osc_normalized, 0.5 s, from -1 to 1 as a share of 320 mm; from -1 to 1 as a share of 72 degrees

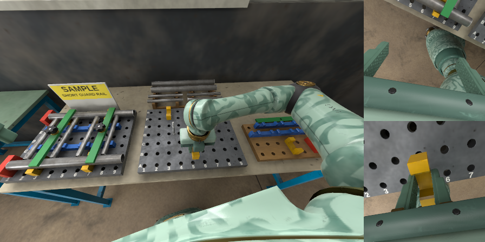R 336 -124 87, 3 -1 -100, -19 -98 0, 24. L 348 332 327, 0 0 -100, 0 -100 0, 110. Base. Head -15 51. Camera 141 -20 524, 61 -16 -77, -26 -97 0

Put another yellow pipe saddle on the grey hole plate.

[0.041, 0.291, -0.030, 0.000, -0.003, 0.000, 1.00, 0.000, 0.001, 0.000, 0.000, 0.000, 0.000, -1.00, 0.000, 0.000, 0.000, 0.000, 0.000]
